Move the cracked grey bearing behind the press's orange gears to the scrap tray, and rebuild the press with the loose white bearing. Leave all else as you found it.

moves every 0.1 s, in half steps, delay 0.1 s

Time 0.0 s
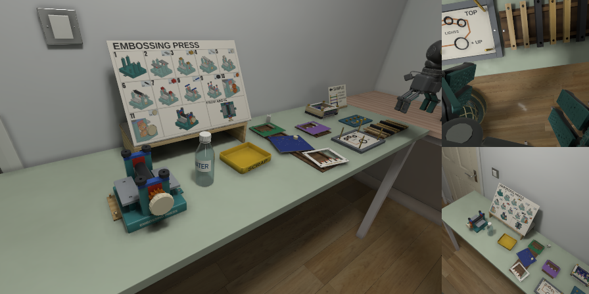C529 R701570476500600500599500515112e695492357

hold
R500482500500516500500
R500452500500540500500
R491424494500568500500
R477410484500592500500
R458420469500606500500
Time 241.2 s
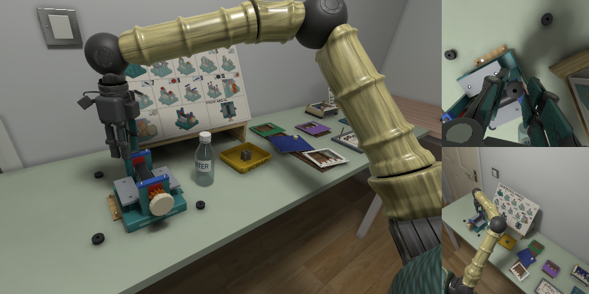C529 R437572382500600500497500600031e554496405

R500500498500388498500e494544544
R500500498500388498500
R500502500500390500500e494540538
R500500500500392500500
R500500498500392500500e493538530
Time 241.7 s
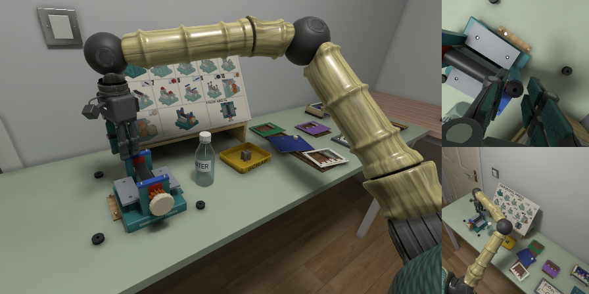C529 R437572382500600500412500548031e553507415

R500500498500392500500
R500502500500392500500e494538525
R502500500500394500500
R500500498500394500500e492534522
R500498498500392500500
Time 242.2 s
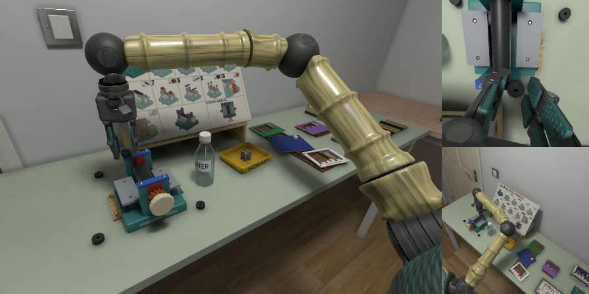C529 R437572382500600500413500450031e551517422

R500500498500392500500e491532518
R502500498500392500500
R500500498500394500500e490530514
R500500500500396500500
R500500500500398500481e492528512
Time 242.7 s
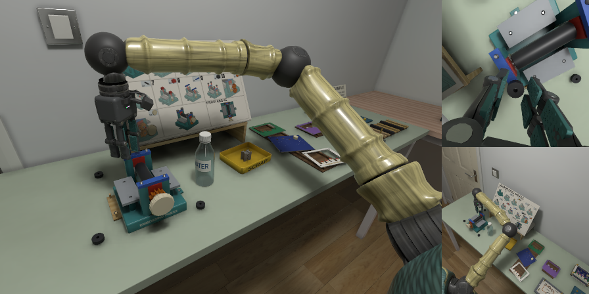C529 R437572382500600500496500400031e549525426

R500500500500428500500
R500502498500476498500
R500502500502532500500
R500502500500576500500e503482491
R500502500500600500500
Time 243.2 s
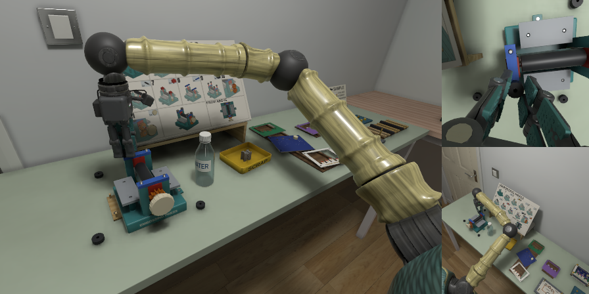C529 R437572382500600500500500400021e549525426

R500502500500606500500e506474487
R500502500502606500500
R500502500500606500500e505472485
R500502500500608500500
R500502500500608500500e505468481
